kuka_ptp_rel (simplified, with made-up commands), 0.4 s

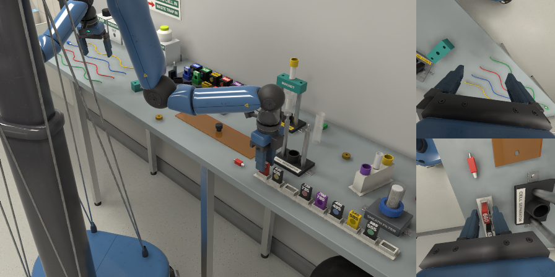R joints 91 8 93 0 -101 31, 72 -624 52, 0 -1 -100, 84 -54 0, 32. L joints -13 11 108 0 -110 13, 504 117 152, 15 -4 -99, 0 100 -4, 94. Torso joints 788. Base. Camera -942 -699 824, 80 20 -56, 24 -97 0

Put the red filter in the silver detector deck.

R: PTP_REL {A1 0.05, A2 0.13, A3 -0.29, A4 0.00, A5 0.16, A6 -0.05}
R: GRIP(0.0)
